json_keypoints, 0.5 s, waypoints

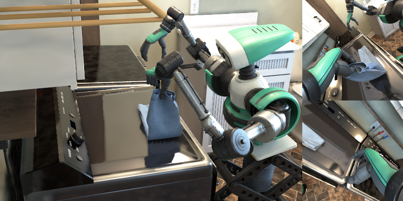R 383 -345 1136, -2 0 -100, 100 1 -2, 68, tips 15 5 124, 21 88 125, 4 88 126, -12 89 122, -28 90 109. L 493 130 1171, 0 -23 -97, 4 97 -23, 0, tips 15 -35 126, 25 -50 126, 7 -51 127, -10 -43 56, -22 -42 51. Base. Camera 860 1333 1734, -24 -87 -43, -97 26 1
{"right": {"points": [385.0, -344.5, 1256.1, 338.8, -345.7, 1136.9, 427.0, -344.5, 1135.4], "thumb": [14.8, 5.0, 124.4], "index": [21.3, 88.2, 125.5], "middle": [4.4, 88.2, 125.6], "ring": [-12.2, 89.4, 121.8], "little": [-27.7, 90.2, 108.9]}, "left": {"points": [492.5, 158.4, 1287.7, 493.1, 140.1, 1168.6, 492.3, 120.2, 1173.4], "thumb": [14.7, -35.0, 125.8], "index": [24.7, -50.2, 125.6], "middle": [6.7, -50.6, 126.6], "ring": [-10.3, -43.2, 56.0], "little": [-22.0, -42.0, 50.9]}, "base": [0.0, 0.0, 0.000]}

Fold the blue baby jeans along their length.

{"right": {"points": [384.7, -344.3, 1256.3, 338.4, -345.5, 1137.1, 427.0, -344.2, 1135.6], "thumb": [14.8, 4.4, 124.3], "index": [21.1, 88.5, 125.5], "middle": [4.2, 88.4, 125.9], "ring": [-12.3, 90.1, 121.8], "little": [-27.6, 89.8, 109.4]}, "left": {"points": [490.7, 106.0, 1303.9, 491.7, 104.0, 1183.5, 490.9, 84.1, 1185.5], "thumb": [19.8, -76.7, 104.6], "index": [18.7, -32.6, 117.1], "middle": [3.8, -31.5, 114.2], "ring": [-10.8, -43.6, 55.5], "little": [-21.4, -41.1, 51.2]}, "base": [-0.1, -0.1, 0.000]}
